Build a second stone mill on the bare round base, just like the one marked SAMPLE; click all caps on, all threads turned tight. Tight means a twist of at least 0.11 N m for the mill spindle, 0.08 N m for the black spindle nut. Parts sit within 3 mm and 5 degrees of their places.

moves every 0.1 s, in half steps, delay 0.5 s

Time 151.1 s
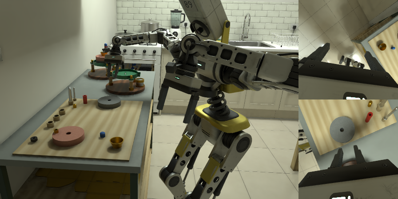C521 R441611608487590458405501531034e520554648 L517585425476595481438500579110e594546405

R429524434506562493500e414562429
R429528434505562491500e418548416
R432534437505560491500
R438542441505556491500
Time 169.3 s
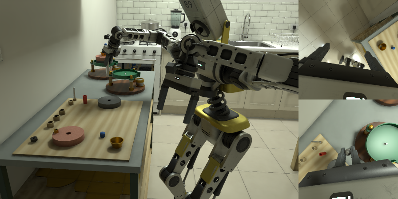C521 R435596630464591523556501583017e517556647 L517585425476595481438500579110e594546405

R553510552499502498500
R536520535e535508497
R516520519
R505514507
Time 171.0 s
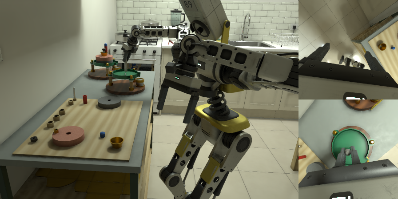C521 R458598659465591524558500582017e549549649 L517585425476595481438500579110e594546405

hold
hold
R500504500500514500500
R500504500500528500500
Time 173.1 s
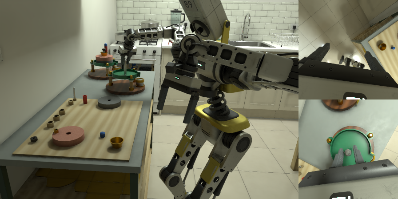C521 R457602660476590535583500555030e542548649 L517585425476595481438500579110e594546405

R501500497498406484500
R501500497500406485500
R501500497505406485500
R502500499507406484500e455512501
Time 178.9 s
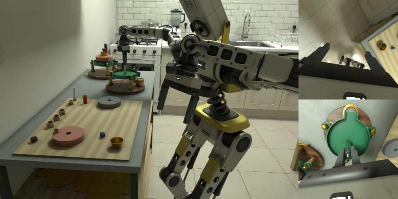C521 R458603659500600500528500404017e529551649 L517585425476595481438500579110e594546405

R500498500500434500500
R500498500500404500500
R500498500500394500500e501508502
R500500500500394500500
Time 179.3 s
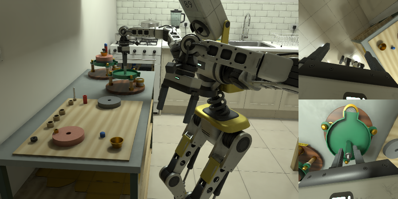C521 R458604659500600500528500404030e529551649 L517585425476595481438500579110e594546405

R500502500500394500500
R501500502500394500500
R501498502500394500500e501510502
R500500500500396500500
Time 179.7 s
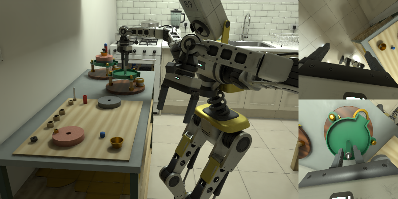C521 R458603659500600500572500431030e529551649 L517585425476595481438500579110e594546405

R500500500500396500500
R500500500500394500500
R500500500500394500500e503508501
R500500500500394500500
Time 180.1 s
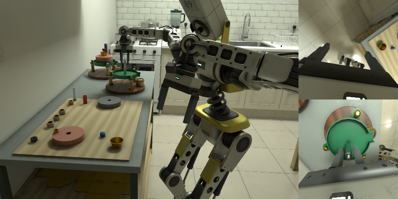C521 R458603659500600500600500504030e529552649 L517585425476595481438500579110e594546405

R499500498500394500500
R500500500500394500500
R500498500500394500500e503510501
R500498500500396500500
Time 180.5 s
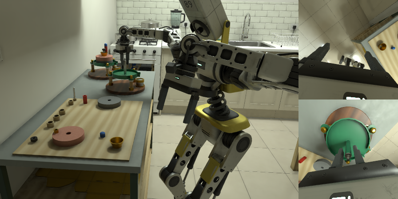C521 R458603659500600500568500574030e529553649 L517585425476595481438500579110e594546405

R498500501500394500500
R500500500500394500500
R499500498500394500500
R500500500500394500500e496510501
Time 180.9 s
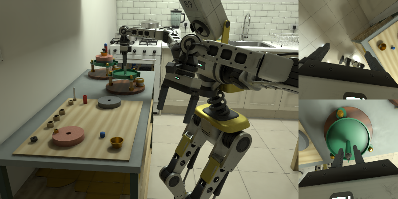C521 R458603659500600500494500600030e529554650 L517585425476595481438500579110e594546405

R500500500500394500500
R500500500498396501500
R500500500500396500500
R500500500500394500500
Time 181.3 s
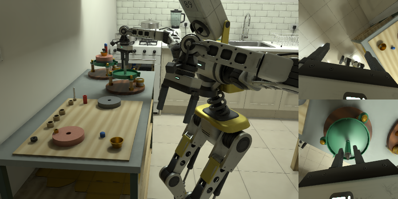C521 R458603659499600500425500566030e529555650 L517585425476595481438500579110e594546405

R500500500500394500500e498506501
R500498500500394500500
R500498500500394500500
R500500500500418500500
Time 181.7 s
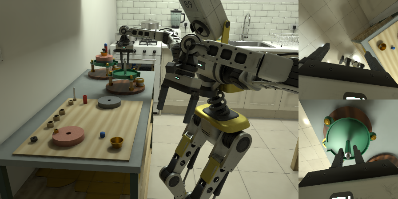C521 R458603659499600499400499493030e529556650 L517585425476595481438500579110e594546405

R500500500500460500500
hold
hold
R500500500500502500470
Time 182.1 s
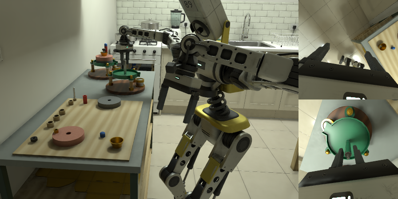C521 R458603659500600499436499423030e529557650 L517585425476595481438500579110e594546405

hold
hold
R500500500500500500500
R500502500500524500500
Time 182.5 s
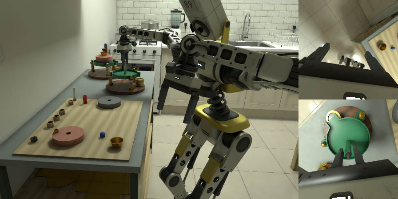C521 R458603659500600499459499409030e529556650 L517585425476595481438500579110e594546405

R500502500500566500500e498504501
R500502500500594500500
R500502500500604500500
R500502500500606500500e500498500
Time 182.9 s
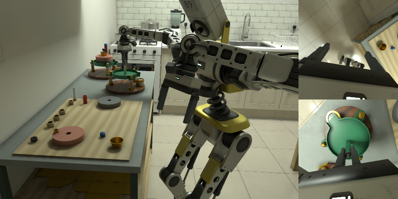C521 R458603659500600499459499409017e529556650 L517585425476595481438500579110e594546405

R500502500500606500500
R500502500500606500500
R500502500500606500500e504500500
R497502499500606500500
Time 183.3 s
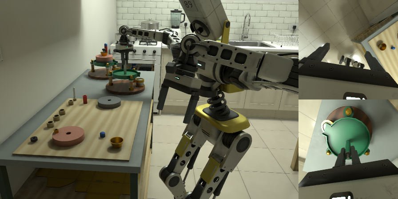C521 R458603659500600500419500441017e529557650 L517585425476595481438500579110e594546405

R497502499500606500500
R498502501500606500500
R498502501500606500500e502498499
R498502501500606500500
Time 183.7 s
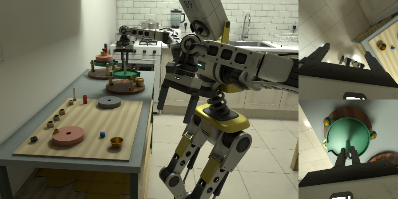C521 R458603659500600500401500517017e529555650 L517585425476595481438500579110e594546405

R498502501500606500500
R498502501500606500500e500498500
R498504501500606500500
R498504501502606499500
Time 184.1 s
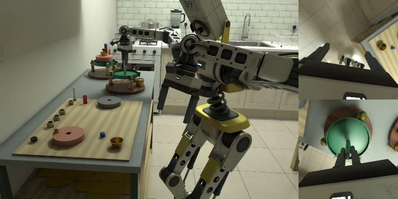C521 R458603659500600500452500588017e529555650 L517585425476595481438500579110e594546405

R498504501502606499500e497498499
R499504503500606500500
R499504503500606500500
R499504503502606499500
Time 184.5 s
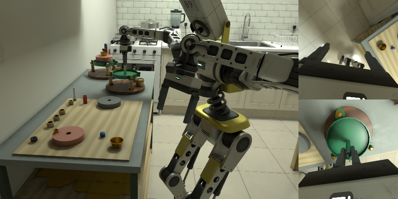C521 R458603659500600500529500596017e530554650 L517585425476595481438500579110e594546405

R499504503500606500500e500500500
R499504503500606500500
R499504503500606500500
R499504503500606500500
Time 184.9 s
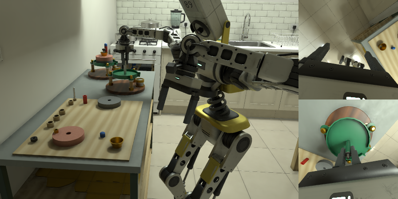C521 R458603659500600500584500554017e530553649 L517585425476595481438500579110e594546405

R501504502499606498500e497496499
R501504502500606500500
R501504502500606500500e500500500
R501504502499582498500
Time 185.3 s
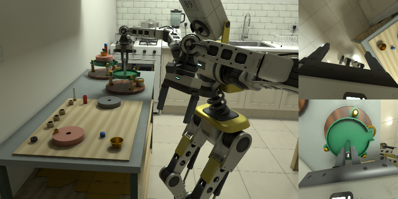C521 R458603659500600500598500478017e529552649 L517585425476595481438500579110e594546405

R501504502499540498500
hold
hold
R501504502500500500513
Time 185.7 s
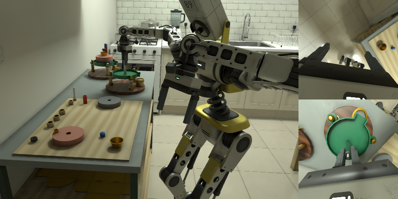C521 R458603659500600500553500415017e529551649 L517585425476595481438500579110e594546405

hold
hold
hold
R499500498500492500500
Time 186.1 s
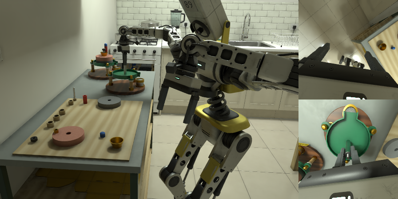C521 R458603659500600500527500404017e529551649 L517585425476595481438500579110e594546405

R500500500500456500500
R500500500500416500500
R500500500500398500500
R500500500500394500500e499510503
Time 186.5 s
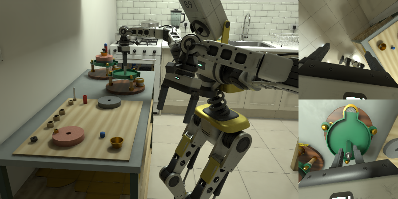C521 R458604659500600500527500404030e529551649 L517585425476595481438500579110e594546405

R500500500500394500500
R500500500500394500500
R501500502502394499500
R501500502500394500500e501510502
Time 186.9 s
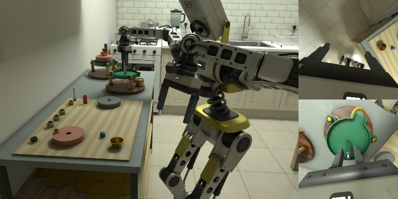C521 R458604659500600500564500423030e529551649 L517585425476595481438500579110e594546405

R500500500500394500500
R500500500500394500500
R500498500500394500500
R500498500500394500500
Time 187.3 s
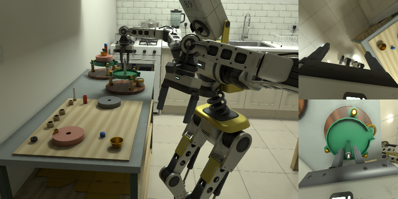C521 R458604659500600501600500503030e529552649 L517585425476595481438500579110e594546405

R500500500500394500500e501510502
R500500500500394500500
R499500498500394500500
R500500500500396500500
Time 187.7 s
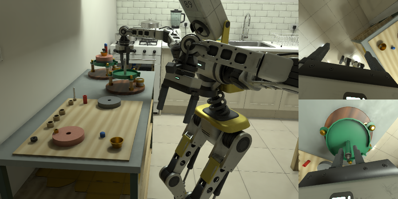C521 R458604659500600501575500566030e529553649 L517585425476595481438500579110e594546405

R500500500500396500500e498506501
R500500500500394500500
R500500500500394500500
R500500500500394500500
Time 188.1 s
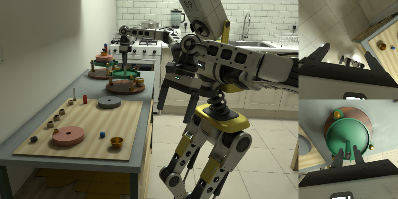C521 R458603659500600500505500600030e530554650 L517585425476595481438500579110e594546405

R500500500500394500500e496508501
R500500500500394500500
R500500500500394500500
R500500500500394500500
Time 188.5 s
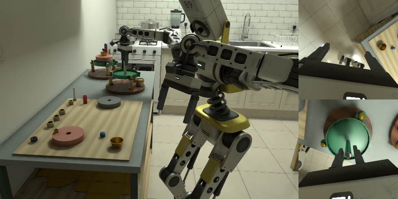C521 R458603659499600500425500566030e530555650 L517585425476595481438500579110e594546405

R500500500500394500500e498508501
R499500498500394500500
R500500500500394500500
R500500500499402498500
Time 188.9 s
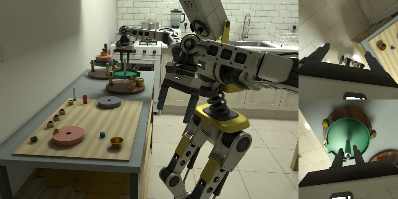C521 R458603659499600500400499502030e529556650 L517585425476595481438500579110e594546405

R500500500500440500500
R500500500500478500500
hold
R500500500500500500470
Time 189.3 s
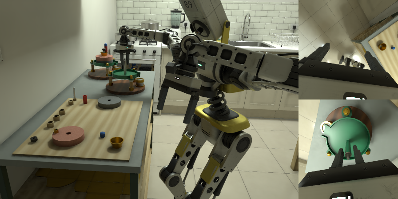C521 R458603659500600499429499430030e529557650 L517585425476595481438500579110e594546405

hold
hold
hold
R500500500500508500500
